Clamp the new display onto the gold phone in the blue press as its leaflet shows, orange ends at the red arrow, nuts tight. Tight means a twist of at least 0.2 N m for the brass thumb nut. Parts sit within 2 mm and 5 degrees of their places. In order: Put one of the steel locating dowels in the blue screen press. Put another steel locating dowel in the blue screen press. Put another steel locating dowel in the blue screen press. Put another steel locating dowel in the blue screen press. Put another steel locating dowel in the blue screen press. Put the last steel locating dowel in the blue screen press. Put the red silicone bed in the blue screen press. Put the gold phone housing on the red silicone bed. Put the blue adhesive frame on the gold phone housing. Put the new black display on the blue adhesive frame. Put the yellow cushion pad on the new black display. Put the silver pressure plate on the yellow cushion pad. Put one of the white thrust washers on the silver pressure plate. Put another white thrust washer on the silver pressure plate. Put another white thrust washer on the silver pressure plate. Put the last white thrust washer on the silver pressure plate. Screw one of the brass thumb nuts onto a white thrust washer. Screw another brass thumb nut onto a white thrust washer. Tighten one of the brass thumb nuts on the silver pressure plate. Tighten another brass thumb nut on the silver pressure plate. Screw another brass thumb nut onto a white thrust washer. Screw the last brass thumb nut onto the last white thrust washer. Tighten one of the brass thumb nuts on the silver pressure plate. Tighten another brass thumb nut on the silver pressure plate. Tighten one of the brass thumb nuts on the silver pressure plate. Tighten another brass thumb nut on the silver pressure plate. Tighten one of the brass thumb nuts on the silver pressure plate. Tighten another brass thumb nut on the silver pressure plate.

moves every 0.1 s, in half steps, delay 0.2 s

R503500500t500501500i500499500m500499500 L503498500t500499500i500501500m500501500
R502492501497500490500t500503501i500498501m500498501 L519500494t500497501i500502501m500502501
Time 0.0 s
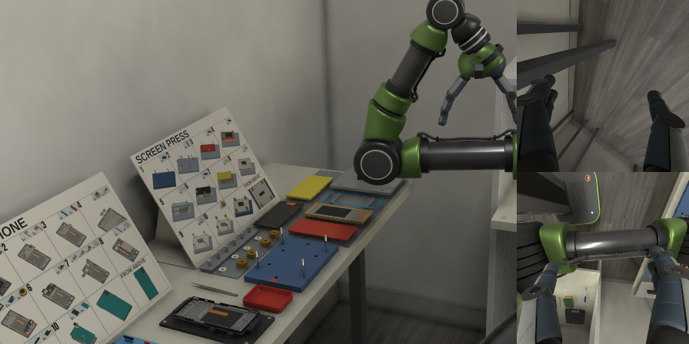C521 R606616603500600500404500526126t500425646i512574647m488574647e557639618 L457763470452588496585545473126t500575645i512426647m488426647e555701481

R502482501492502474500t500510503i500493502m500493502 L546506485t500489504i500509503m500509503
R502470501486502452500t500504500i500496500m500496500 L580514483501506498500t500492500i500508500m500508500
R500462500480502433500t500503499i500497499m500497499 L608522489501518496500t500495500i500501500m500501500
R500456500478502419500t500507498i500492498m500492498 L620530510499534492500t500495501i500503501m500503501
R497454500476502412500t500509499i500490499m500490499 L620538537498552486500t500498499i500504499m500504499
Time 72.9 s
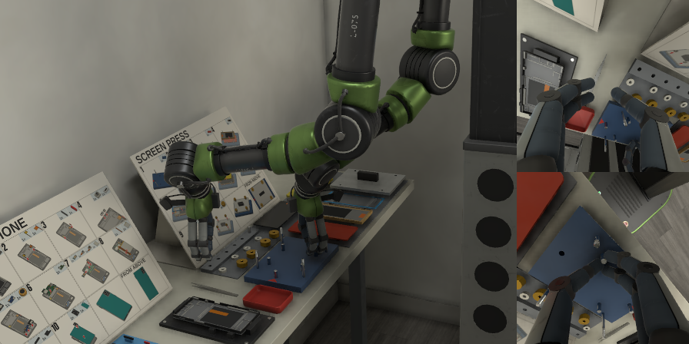C521 R517692617505600498536497407000t500493645i512510647m488505645e589599641 L458677598500600500520500598023t500521646i512480647m488480647e533598551

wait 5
Rt500503499
hold
hold
Rt500501500i500497499
Rt500499500i500501500m500501500
Rt500498500i500502500m500502500
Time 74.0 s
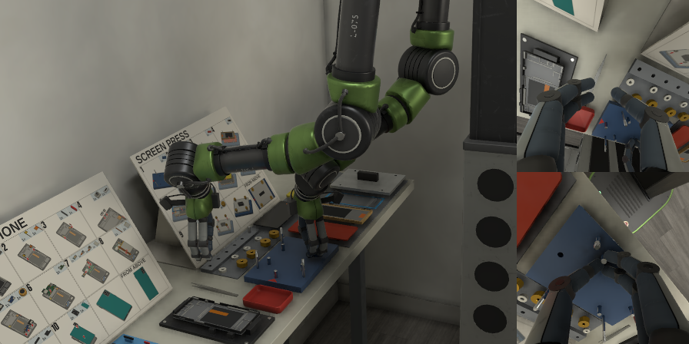C521 R517693618505600498536497407000t500493645i512510647m488505645e588599640 L458678598500600500520500598023t500521646i512480647m488480647e533598551

R501500498t500497500i500503500m500504500
Rt500495500i500504500m500505500
Rt500491501i500506500m500507501
Rt500490500i500503499m500507501
Rt500491500i500500499m500505501
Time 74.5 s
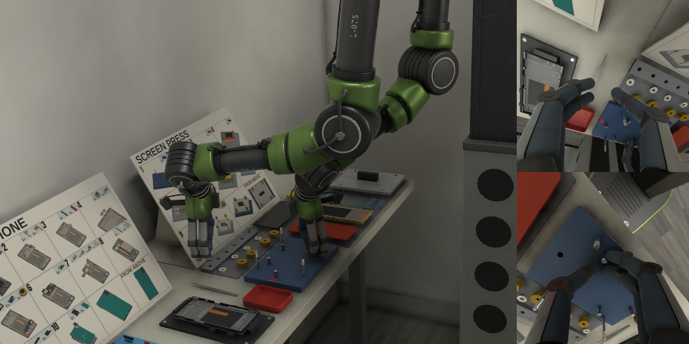C521 R517693617505600498536497407003t500491645i512514647m488508645e588599640 L458678598500600500520500598023t500521646i512480647m488480647e533598551

Rt500493500i500499500m500503501
hold
R502488501t500498501
R502474501m500501500
R498456506t500502501
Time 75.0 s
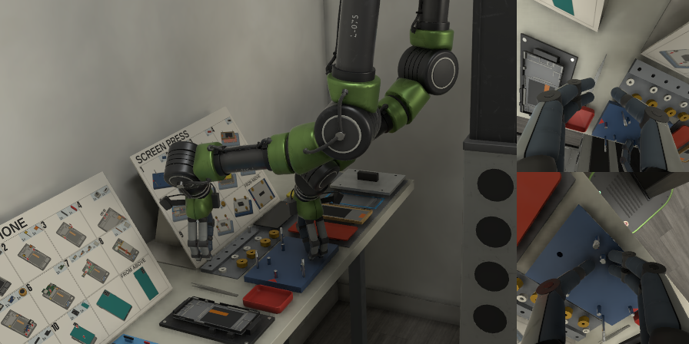C521 R517693617505600498536497407018t500480645i512516647m488515646e588599640 L458677598500600500520500598023t500521646i512480647m488480647e533598551

R490442513t500504500
R469440534
R444446558502500501500
R424464578
R414480588502500504500
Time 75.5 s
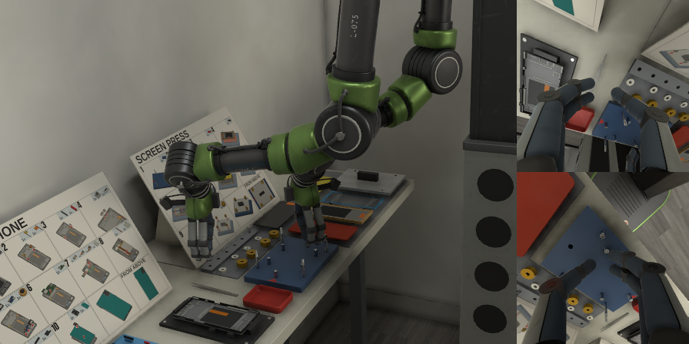C521 R515684620505600498536497407017t500482646i512516647m488516646e591599642 L458677598500600500520500598023t500521646i512480647m488480647e533598551

R412490594
R411494596504500505500
R412498594504500505500
R413502592
R421512586502500504500
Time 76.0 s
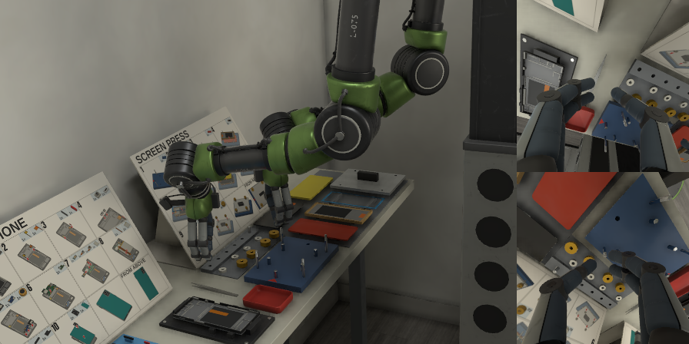C521 R495679640503600499536498407016t500482646i512516647m488516646e580598641 L458678598500600500520500598023t500521646i512480647m488480647e533598551

R431524576501500506500
R449536554
R469540534
R486532515
R495522506
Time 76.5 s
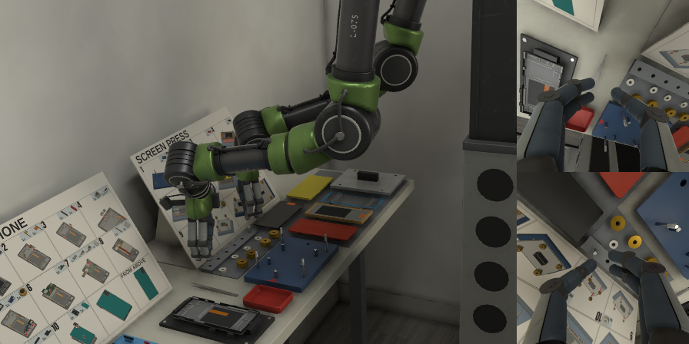C521 R481683656501600499536499407016t500482646i512516647m488516646e567595643 L458678598500600500520500598023t500521646i512480647m488480647e533598551

R499510502502500501500
R502506501
hold
hold
hold
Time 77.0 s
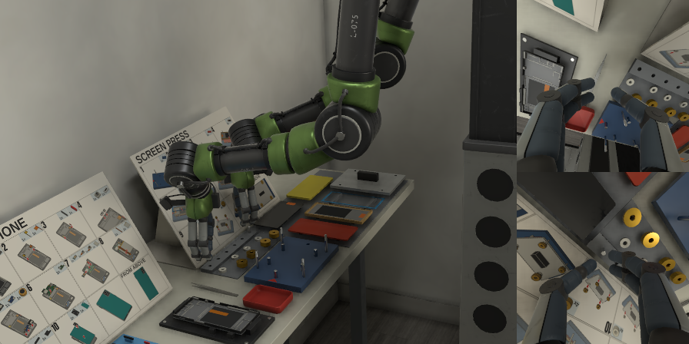C521 R478687658500600500536500407016t500482646i512516647m488516646e562593643 L458677598500600500520500598023t500521646i512480647m488480647e533598551

R503512500
R504524501
R503530500
R503524500
R503518500
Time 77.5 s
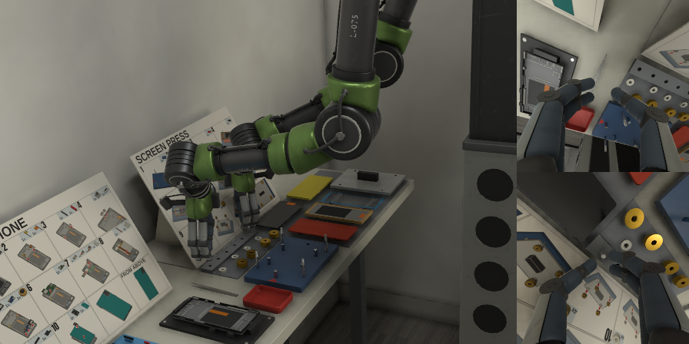C521 R479690658500600500536500407016t500482646i512516647m488516646e561593643 L458677598500600500520500598023t500521646i512480647m488480647e533598551

R503512500
hold
R500502500
hold
hold
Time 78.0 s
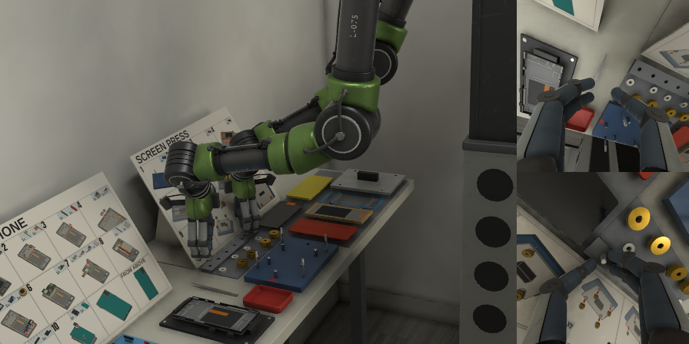C521 R479694658500600500536500407016t500482646i512516647m488516646e558591643 L458678598500600500520500598023t500521646i512480647m488480647e533598551

hold
Rt500505500i500496500m500496500
Ri500495500m500495500
Rt500503500i500495500
Rt500498500i500495500m500495500
Ri500495500m500495500
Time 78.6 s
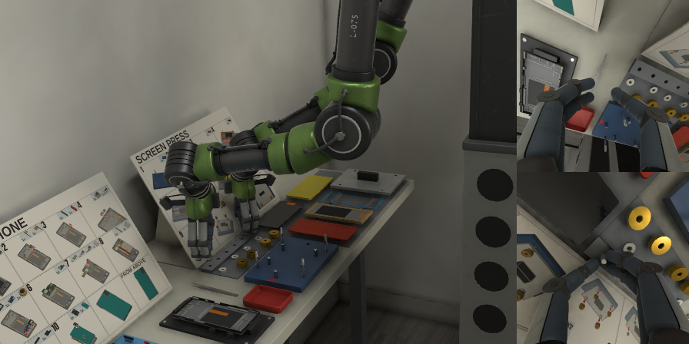C521 R478694658500600500536500407009t500486646i512513647m488512647e557591643 L458678598500600500520500598023t500521646i512480647m488480647e533598551

Rt500498500i500494500m500495500
Ri500499500m500495500
Rt500504499i500497498m500499499
Rt500507497i500495497m500498498
Rt500506498
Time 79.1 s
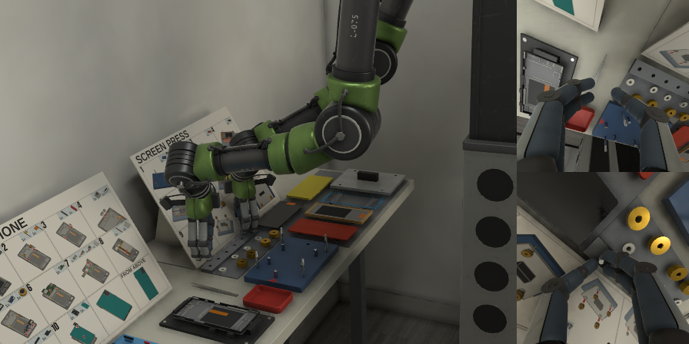C521 R479694658500600500536500407006t500484646i512509647m488506647e558591643 L458677597500600500520500598023t500521646i512480647m488480647e533598551

R502498501t500504499
Rt500501501i500496499m500501501
Rt500500501
hold
Rt500500499
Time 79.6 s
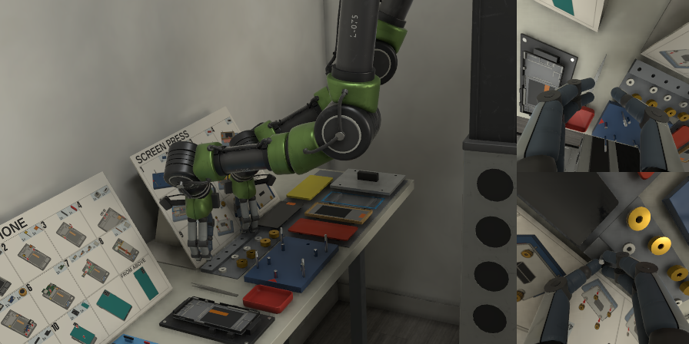C521 R479694658500600500536500407001t500489645i512509647m488505645e558591643 L458677598500600500520500598023t500521646i512480647m488480647e533598551

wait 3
R502484501
R503468500
R508448496500502500500
R518434489500508500500t500501500i500497499
R544430471500518500500t500502500m500499499
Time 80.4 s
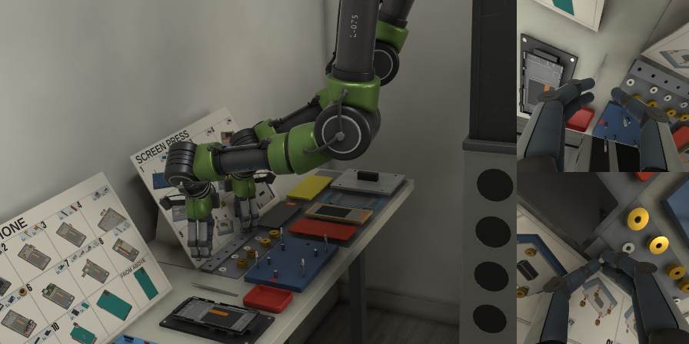C521 R479691658500600500536500407001t500489644i512507647m488506646e561593643 L458678598500600500520500598023t500521646i512480647m488480647e533598551

R502500501500500500500i500499499
Ri500498499m500498499
Rt500501500m500499500
R495508504i500499500
hold
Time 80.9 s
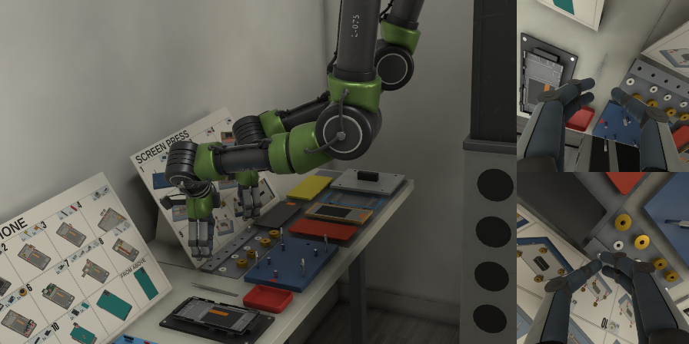C521 R480686657500600500535500406000t500491644i512504645m488504645e563593643 L459677597500600500520500598023t500521646i512480647m488480647e533598551

Rt500497502i500507502m500507502
R503500500t500495501i500509501m500509501
R500502500499498502500t500498501i500506501m500505501
Rt500495500i500507500m500506500
R499504502t500498500i500503500m500502500
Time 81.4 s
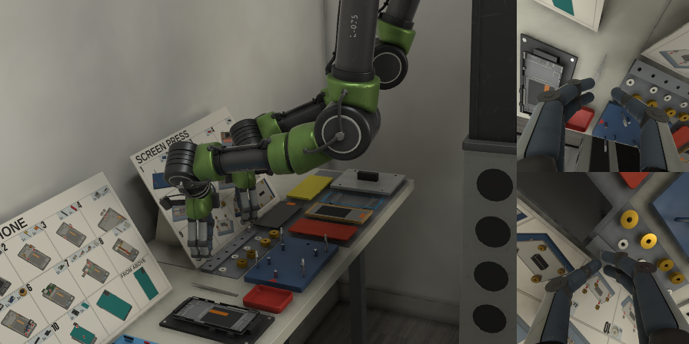C521 R479687657500600500535500406003t500489645i512508646m488509646e563593643 L458677598500600500520500598023t500521646i512480647m488480647e533598551

R499502502500498500500t500496500i500504500m500505500
Rm500503500
R502500501
R503500500i500501500
hold
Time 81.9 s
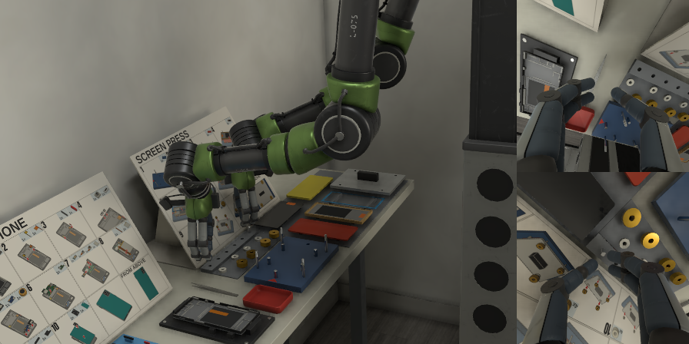C521 R478688658500600500536500407014t500483645i512515646m488515646e563593643 L458678598500600500520500598023t500521646i512480647m488480647e533598551

hold
R503512500
R502524501
R502528501
R502522501
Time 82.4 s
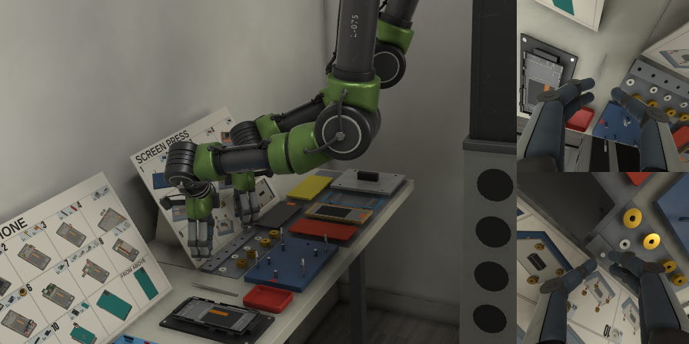C521 R479690658500600500537500407015t500483645i512516646m488516646e561593643 L458678598500600500520500598023t500521646i512480647m488480647e533598551

R503516500
R503512500
hold
hold
R503500500
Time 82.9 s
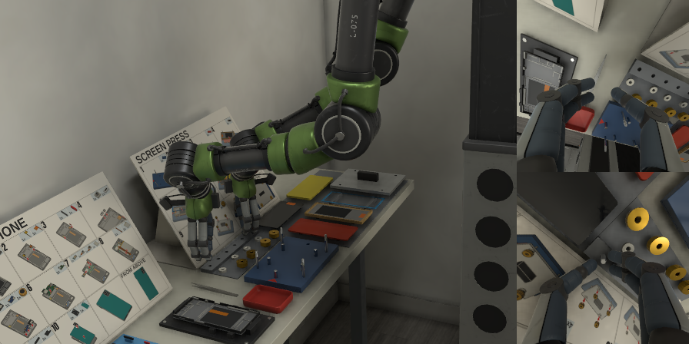C521 R479694658500600500536500407015t500483645i512516646m488516646e558591643 L458678598500600500520500598023t500521646i512480647m488480647e533598551

hold
Rt500505500i500496500m500496500
hold
Rt500505500i500496500m500496500
Rt500505500i500495500m500495500
Rt500505500
Rt500505500i500495500m500495500
